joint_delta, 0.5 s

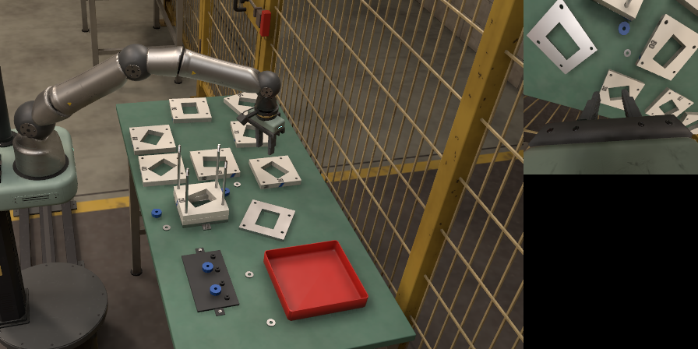R joints 22 47 4 54 2 75 -46, 688 -212 164, 10 5 -99, -46 89 0, 39. Torso joints 485. Base. Camera 105 -1692 1281, 29 74 -61, 95 -29 10

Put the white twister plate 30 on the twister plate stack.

R446613511418501450528500
